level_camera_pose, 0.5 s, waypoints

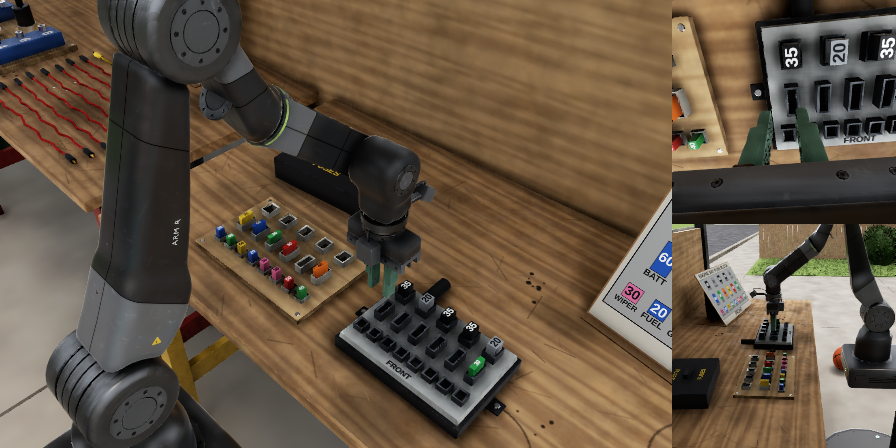R 69 694 677, 1 100 0, 71 -1 -70, 22. Base. Camera 795, 0 64 77, 100 1 0
R517673419501600500571499430022 B500500500

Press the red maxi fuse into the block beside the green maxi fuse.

R483675453500600501571500430022
